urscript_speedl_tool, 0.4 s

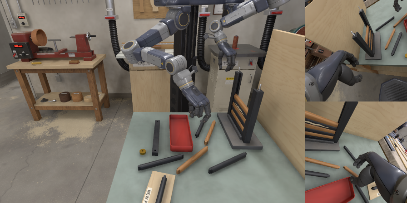R 178 422 646, -1 100 -1, 72 0 -70, 36, tips 15 21 125, 24 72 125, 6 72 125, -10 40 66, -22 39 59. L 401 330 1012, 0 100 1, -49 -1 87, 33, tips 15 -23 124, 23 -71 125, 6 -70 125, -10 -41 66, -22 -39 59. Base. Camera 578, -1 47 88, 100 3 0

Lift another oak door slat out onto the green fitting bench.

speedl(in_tool([0.220, 0.051, -0.053, 0.00, 0.00, -0.61]), a=5) # right
rq_move(159) # right
set_thumb([0.000, 0.000, 0.000]) # right
set_index([0.000, 0.000, 0.000]) # right
set_middle([0.000, 0.000, 0.000]) # right
set_ring([0.000, 0.000, 0.000]) # right
set_little([0.000, 0.000, 0.000]) # right
speedl(in_tool([0.000, 0.000, 0.000, 0.00, 0.00, 0.00]), a=5) # left
rq_move(166) # left
set_thumb([0.000, 0.000, 0.000]) # left
set_index([0.000, 0.000, 0.000]) # left
set_middle([0.000, 0.000, 0.000]) # left
set_ring([0.000, 0.000, 0.000]) # left
set_little([0.000, 0.000, 0.000]) # left
set_base([0.000, 0.000, 0.000])
